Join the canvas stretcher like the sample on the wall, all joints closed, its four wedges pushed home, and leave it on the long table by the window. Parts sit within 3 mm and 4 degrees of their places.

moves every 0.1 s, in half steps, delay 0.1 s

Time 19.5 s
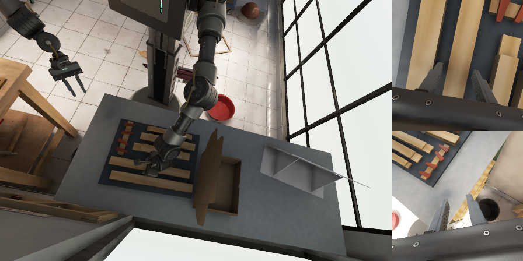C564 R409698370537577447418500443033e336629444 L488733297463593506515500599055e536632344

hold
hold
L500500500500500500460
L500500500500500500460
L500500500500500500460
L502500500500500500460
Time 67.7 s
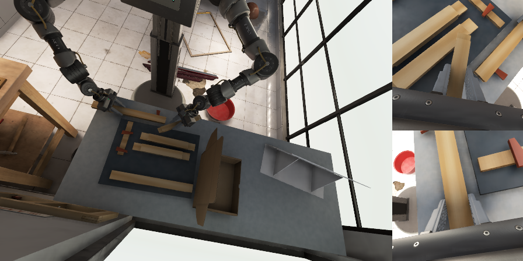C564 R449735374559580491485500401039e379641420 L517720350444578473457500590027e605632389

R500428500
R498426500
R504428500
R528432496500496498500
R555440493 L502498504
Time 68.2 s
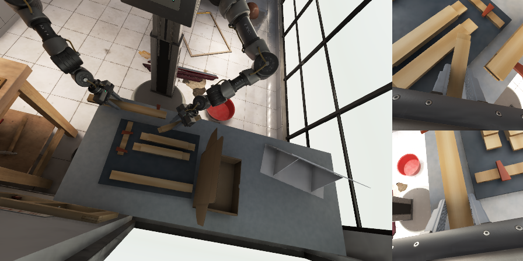C564 R449720373559580491485500401039e373630420 L517720350444578473457500590027e605632389

R568454482500502500500 L510498521500496500500
R563468473500512500500 L519500538500492500500
R549482468500520500500e532498481 L514500543500490500500
R538488461498528498500e523504488 L495498540500494502500
R536496453498538496490 L474496524500494502500
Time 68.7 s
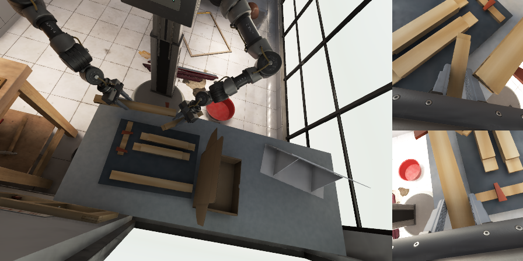C564 R462710369557581489481501402043e380625415 L522721356446579470452500588027e610632392

R543502446496544496490 L463496509500494502500
R549504444496544496490 L463494491
R534514451498540500464 L486500475500494500500
R524508460500530500500 L500500474
R514504479500518500500 L501498486
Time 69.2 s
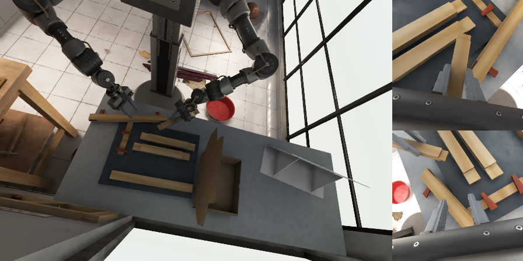C564 R470710357552580472453500412039e388629412 L517720355446578468449500586027e607633391

L500498496
hold
hold
R483506507494488501540
R469512515488476503540
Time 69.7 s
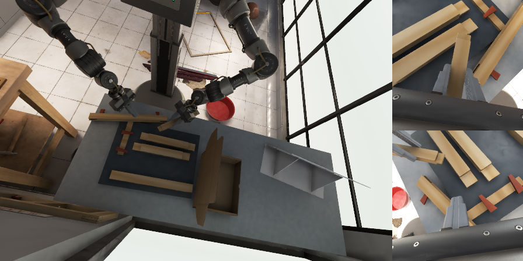C564 R471711355551580469448500414000e390630411 L517720354446578468448500586027e607633391

R454518520484468503540
R452518522484466503540
R450518522484464503500
R452516522484466503500
R452518520484466503500
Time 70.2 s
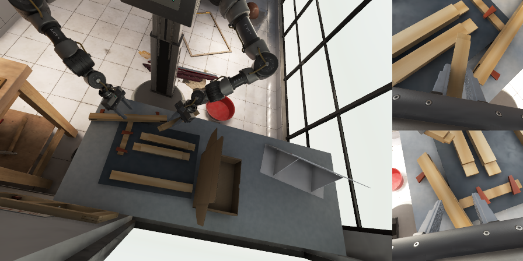C564 R460715360557578473473487405054e382630415 L517720354446578468448500586027e607633391

R454518520484466503500
R454520520484466503500
R452520520484468505500
R462526519486474503500
R473528514490480501500
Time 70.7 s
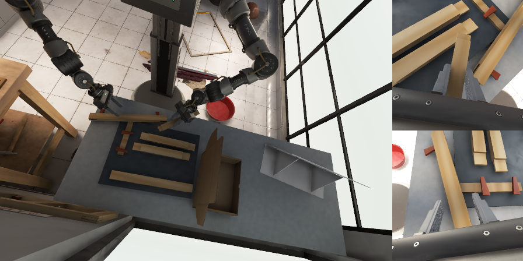C564 R449720365561576479500473404054e375630420 L517720354446578468448500586027e607633391

R487522507
hold
hold
hold
hold
R506516497498500502500
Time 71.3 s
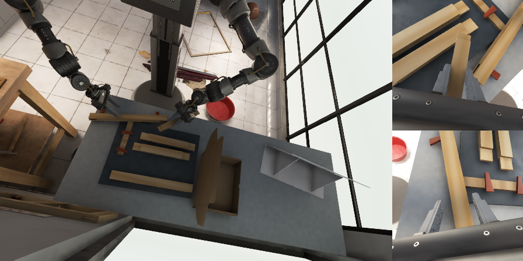C564 R447723366562576481507470405054e374632421 L517720354446578468448500586027e607633391

R513534491
R515544487
R513540487498500500500
R509534489
R507528493
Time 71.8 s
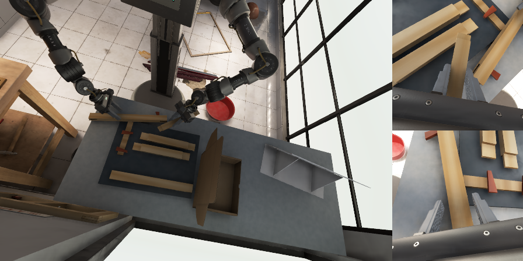C564 R449730364562576480507469405054e379637419 L517720354446578468448500586027e607633391

R504516496
hold
hold
R500500500500500500460
R498500500500500500460
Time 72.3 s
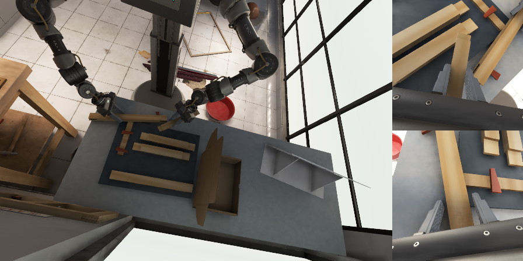C564 R450734363562576480507469405054e381640419 L517720354446578468448500586027e607633391

R498500500500500500460
R500500500500500500460
hold
hold
R499492506506504501500
R499484514512508499500
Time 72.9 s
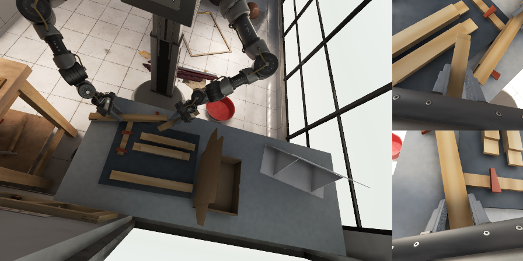C564 R450734363562576480507469405039e381640419 L517720354446578468448500586027e607633391

R496486524520514500500
R495496532526518498500
R495504536528520498500
R497508536528520496500
R497510532526516496500
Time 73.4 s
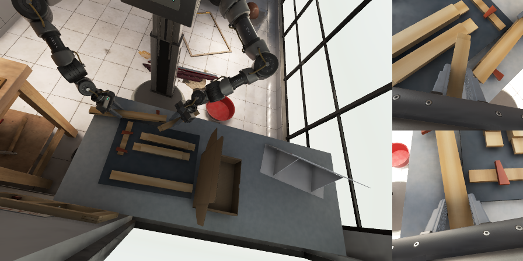C564 R449732367560578484497483402039e379638420 L517720354446578468448500586027e607633391

R498514526520512498500
R499516516512508499500
R499520506
R500514502
hold
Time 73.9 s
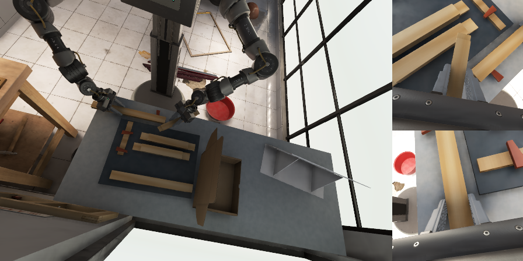C564 R449736373560579491486500401039e379641421 L517720354446578468448500586027e607633391

hold
R500502500500500500510
hold
hold
hold
hold
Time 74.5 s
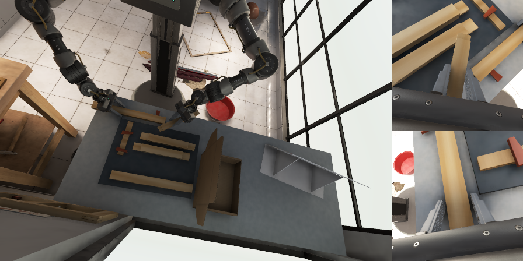C564 R449737373560579491486500401049e379642421 L517720354446578468448500586027e607633391

hold
R500500502500500502460
R500500500502500502460
R500500500502500502460
R500500500500500500460
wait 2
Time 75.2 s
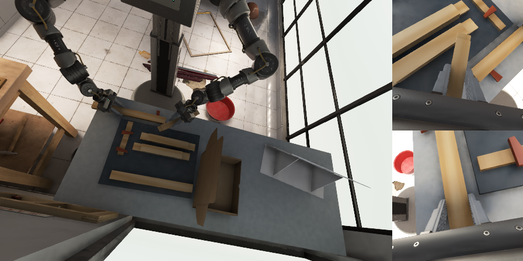C564 R449737373559580491486500401039e380641420 L517720354446578468448500586027e607633391

hold
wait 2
R500474500 L522500504
R500448500 L543500508
R500422500 L561498511
R502416502 L561498511
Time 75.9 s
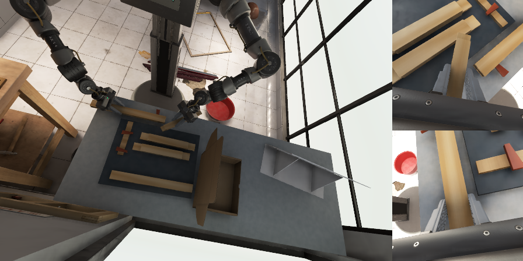C564 R449731373559580491485500401039e378638420 L522720354446578468448500586027e610633393

R502416500 L556494507
R502418496500502498500 L542488500
R511422485500510498500 L515482489
R525428470500518500500 L488476481
R540446453500528500500 L472476477500502498500
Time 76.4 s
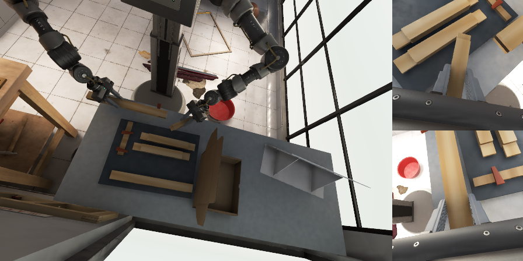C564 R450712372559580488481500402039e372626421 L531718354446578468448500586027e618629399

R551460440500536500500e539486469 L466474477
R558472435500538498500 L468476477
R558472431500540498500 L468476477
R556474435500540500500 L468476477500502500500
R556472435498540500500 L468476479
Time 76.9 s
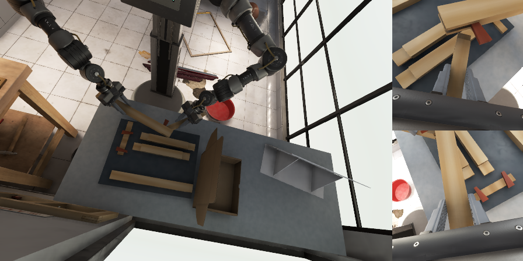C564 R462704359554580474456500410039e380623414 L524712349447578468449500586027e612627393

R556474437498540500500 L466474479
R554474436500540500500 L468476477e472484475
R556474437500540500500 L468476479500502500500
R554474436498540500500 L468476479
R545478448498532500500 L470476479
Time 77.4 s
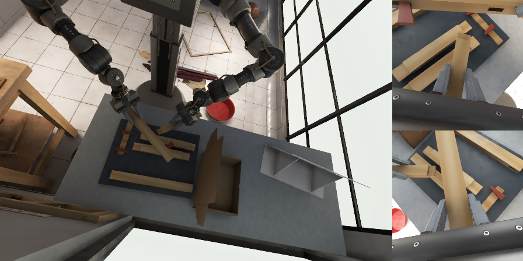C564 R476697341540581456426500433039e398622407 L516706343446578469451500587027e606624388

R531482463498524500500 L474478480
R516488479498514500500 L481486490
hold
hold
hold
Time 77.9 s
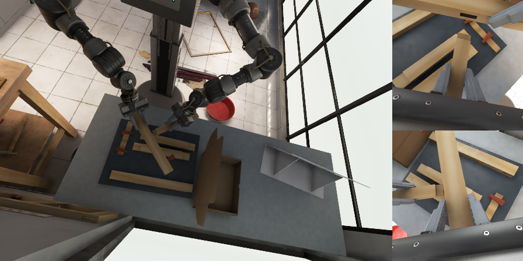C564 R482694334533580450417500445039e410622403 L511703340446578469451500587027e601623384

hold
L502500500 B501500497
B503500489
B505500477
L494500499 B508500466
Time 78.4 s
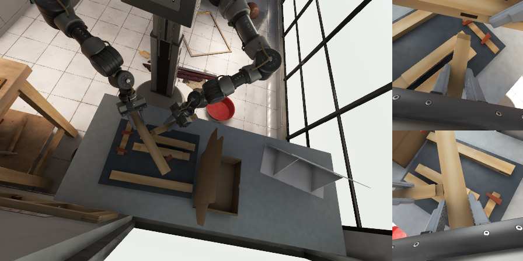C564 R480694334532580449416499446039e408622404 L509703340445578470452500588027e600623382

R494500499 B511500455
R494500499 L492500499500502498500 B514499446
R494500499 B515499439
B517499432
B518499428
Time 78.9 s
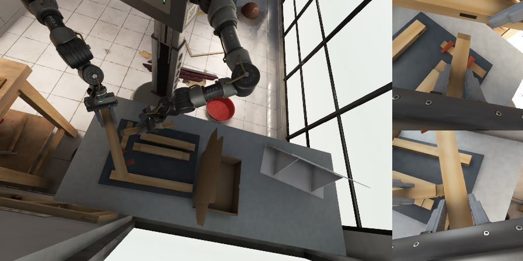C564 R443694334521580444406500465039e390622416 L473703333441579483472500596027e574623359

L498498502 B518499425
R498498502 B518499423
B518499423
B517499426
B515499432
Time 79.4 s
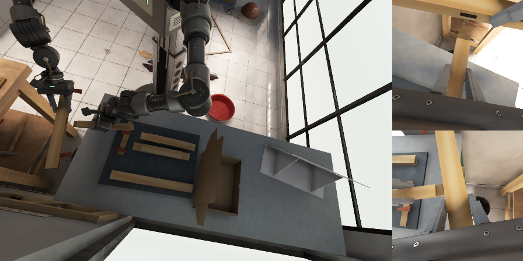C564 R395694345505580440400500492039e368622439 L424703336438579500500500600027e529623333

B514499438
B512499447
R506498501 L504498500 B509499457
B506499469
L506498499 B504499480
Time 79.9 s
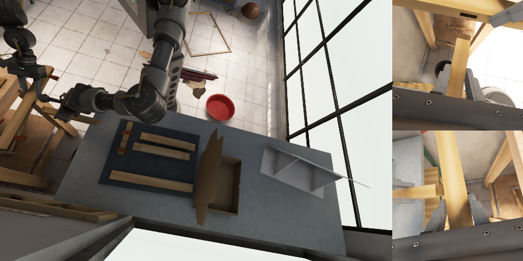C564 R366694361493580440401500511039e356622459 L392703347439579512519500598027e491623322

R504496498
R504496498 L506498499
hold
R502498500
hold
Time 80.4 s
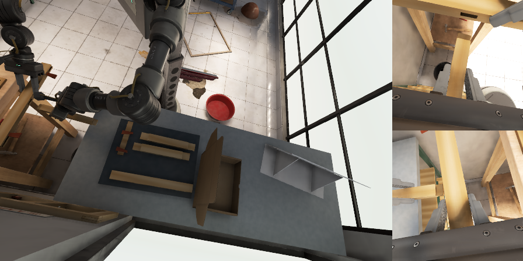C564 R364694363492580441401500513039e355622462 L389703348439579513521500598027e486623321

hold
hold
hold
hold
R502500500 L502502500
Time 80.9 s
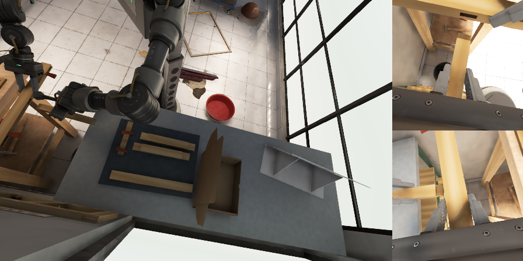C564 R363694363491580441401500514039e355622463 L389703348440579513522500598027e485623321

R500512502e500512500 L500512502e500512500
R500528502e500528500 L500528502e500528500
R500546502e500544500 L500546502e500544500
R500556500e502554500 L500556500e500554500
R500552500e500552500 L500554500e500552500
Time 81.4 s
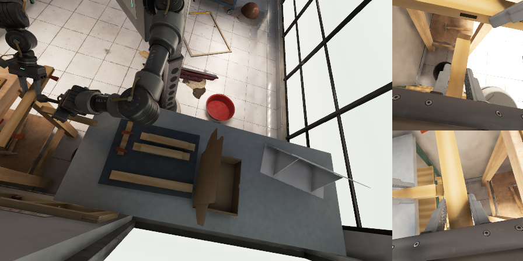C564 R363701363491580441401500514039e355626463 L389709348440579513522500598027e485627321

R500550500e500550500 L500550500e500550500
R500540500e500546500 L500542500e500544500
R500532502e498538500 L502532502e502536498
Re498520502 Le500522498
hold
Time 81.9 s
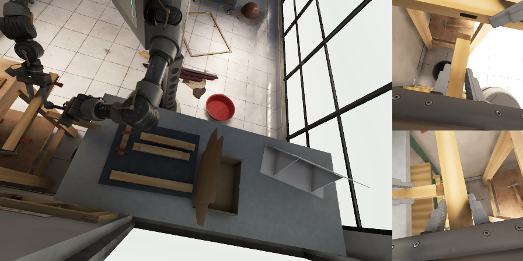C564 R363711363491580441401500514039e355638463 L389720348439579513522500598027e485639321

hold
hold
L500500500
hold
R498514502 L496514500
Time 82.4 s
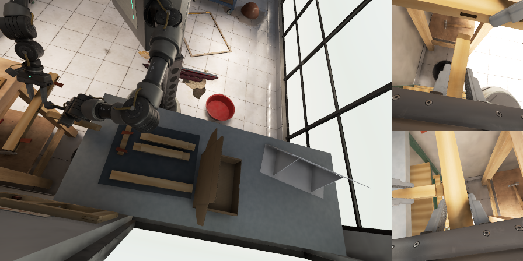C564 R363711363491580441401500514039e355639463 L389720348440579513522500598027e486640321

R494534503 L490532503
R492556503500502500500 L490552503
R494566503 L494564501
R498572502 L500558500
R500572500 L502546500
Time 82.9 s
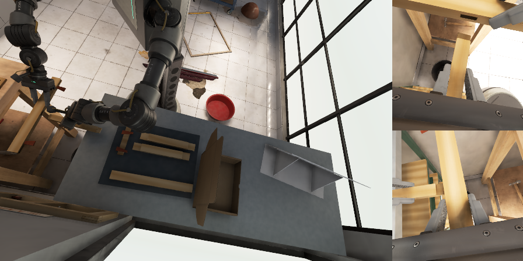C564 R362722364491580441401500515039e356645463 L387730348440579513522500598027e483645323

R502564500 L502534500
R502548502 L502528502
R500536502 L500518502
R500530502
R500520500
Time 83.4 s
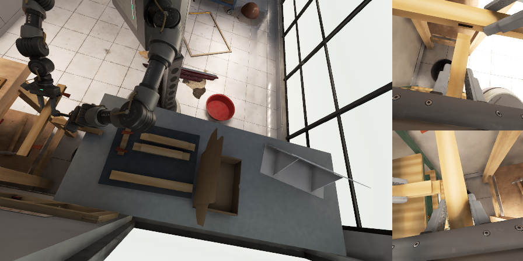C564 R362735364491580441401500515039e360654462 L387737348440579513522500598027e482651325

L500502500502500502500
R500500500
hold
hold
L498500502
L494498501500500502500
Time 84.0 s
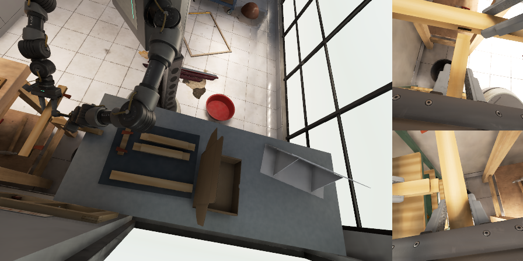C564 R362737364491580441401500515039e361655462 L387737348440579513522500598027e482651325

L490496501500502504500
L492496501
L494498501500500502500
L498498502
hold
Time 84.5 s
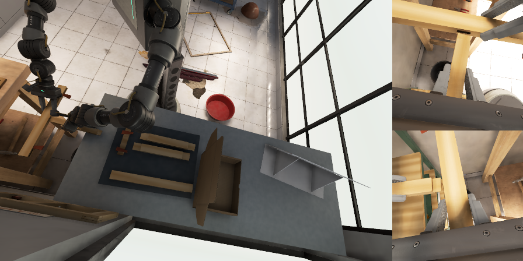C564 R362737364491580441401500515039e361655462 L386737349438578514522501597027e481651325

hold
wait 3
L502498502
L500498502
L496498502
L492498501
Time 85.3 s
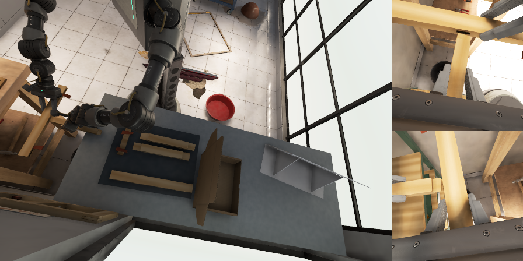C564 R362737364491580441401500515039e361655462 L386737349438577514522500598027e481651325

L490498503
L492498501
L494500499
L498500496
L498500496
